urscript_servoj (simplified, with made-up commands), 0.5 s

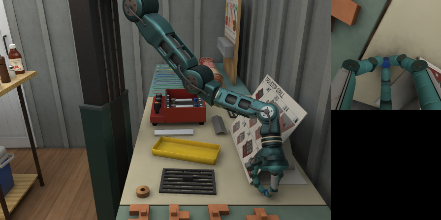R joints 16 40 41 -37 -61 -113, 583 -201 20, 0 0 -100, -34 94 0, 14, tips 0 -15 152, 13 8 152, -14 8 152. Torso joints 792. Base. Camera 567 -1014 627, -34 86 -39, 93 36 -3
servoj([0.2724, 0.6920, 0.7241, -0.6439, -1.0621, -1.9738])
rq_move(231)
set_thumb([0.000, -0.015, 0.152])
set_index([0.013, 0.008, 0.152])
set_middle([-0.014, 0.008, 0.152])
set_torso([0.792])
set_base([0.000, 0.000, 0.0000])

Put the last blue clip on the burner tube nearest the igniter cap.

servoj([0.2745, 0.6657, 0.9377, -0.6039, -1.2253, -2.0696])
rq_move(255)
set_thumb([0.000, -0.006, 0.149])
set_index([0.002, 0.002, 0.147])
set_middle([-0.004, 0.002, 0.147])
set_base([0.000, 0.000, -0.0002])
